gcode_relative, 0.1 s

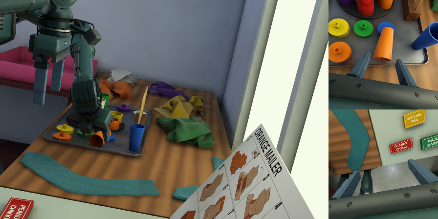R 378 -381 1033, 0 0 -100, 0 -100 0, 110. L 446 -42 830, 14 64 -76, 97 -22 -1, 58. Base. Camera 610 -1281 1292, 2 96 -27, 98 3 18

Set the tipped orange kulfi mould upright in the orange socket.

T2 G91 G1 X1.1 Y3.5 Z-4.4
